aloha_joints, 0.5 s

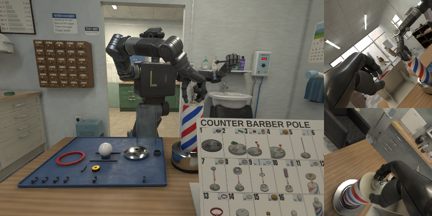R joints 116 22 -123 58 -24 62 117, 583 -90 292, 0 3 -100, 17 99 3, 38, tips 15 18 124, 24 71 125, 7 72 125, -10 41 66, -22 40 59. L joints 48 84 -23 113 134 -39 -41, 443 268 426, 48 -51 -71, -39 60 -69, 16, tips 15 -31 124, 21 -62 125, 4 -62 126, -12 -62 122, -28 -65 109. Torso joints 313. Base. Camera 1103 -502 397, -87 45 -22, 45 89 2
[0.833, 1.458, -0.406, 1.964, 2.334, -0.688, -0.714, 0.16, 0.015, -0.031, 0.124, 0.021, -0.062, 0.125, 0.004, -0.062, 0.126, -0.012, -0.062, 0.122, -0.028, -0.065, 0.109, 2.016, 0.385, -2.147, 1.020, -0.422, 1.085, 2.044, 0.40, 0.015, 0.018, 0.124, 0.024, 0.071, 0.125, 0.007, 0.072, 0.125, -0.010, 0.041, 0.066, -0.022, 0.040, 0.059, 0.313, 0.000, 0.000, 0.000]

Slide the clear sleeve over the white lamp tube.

[0.833, 1.458, -0.406, 1.964, 2.335, -0.688, -0.715, 0.16, 0.015, -0.031, 0.124, 0.021, -0.063, 0.126, 0.004, -0.063, 0.126, -0.012, -0.062, 0.122, -0.028, -0.065, 0.109, 2.069, 0.363, -2.126, 0.957, -0.411, 1.173, 2.073, 0.37, 0.015, 0.021, 0.124, 0.024, 0.071, 0.125, 0.006, 0.072, 0.125, -0.010, 0.041, 0.066, -0.021, 0.039, 0.060, 0.313, 0.000, 0.000, 0.000]
